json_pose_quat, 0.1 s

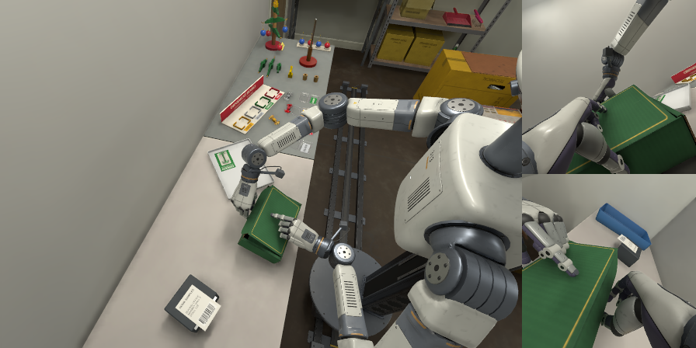R 557 86 92, -8 1 -100, 1 100 1, 10, tips 14 30 124, 15 66 125, 7 44 71, -10 41 63, -22 40 57. L 428 86 92, 73 -18 -66, -67 1 -74, 70, tips 15 11 123, 15 -105 124, 7 -43 74, -10 -40 66, -21 -39 60. Base. Camera 372 459 909, 21 -55 -81, -92 -39 2
{"right": {"position": [0.557, 0.086, 0.092], "rotation": [0.042, -0.006, -0.999, -0.003], "gripper": 0.010, "thumb": [0.014, 0.030, 0.124], "index": [0.015, 0.066, 0.125], "middle": [0.007, 0.044, 0.071], "ring": [-0.010, 0.041, 0.063], "little": [-0.022, 0.040, 0.057]}, "left": {"position": [0.428, 0.086, 0.092], "rotation": [0.228, -0.615, 0.672, -0.343], "gripper": 0.070, "thumb": [0.015, 0.011, 0.123], "index": [0.015, -0.105, 0.124], "middle": [0.007, -0.043, 0.074], "ring": [-0.010, -0.040, 0.066], "little": [-0.021, -0.039, 0.060]}, "base": [0.000, 0.000, 0.000]}

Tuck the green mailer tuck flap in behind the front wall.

{"right": {"position": [0.537, 0.087, 0.094], "rotation": [0.117, -0.002, -0.993, 0.000], "gripper": 0.011, "thumb": [0.015, 0.029, 0.124], "middle": [0.006, 0.044, 0.072], "ring": [-0.010, 0.041, 0.065], "little": [-0.021, 0.040, 0.057]}, "left": {"position": [0.430, 0.086, 0.094], "rotation": [0.232, -0.614, 0.670, -0.347], "gripper": 0.057, "thumb": [0.015, -0.003, 0.126], "index": [0.015, -0.104, 0.125], "middle": [0.007, -0.043, 0.073]}}
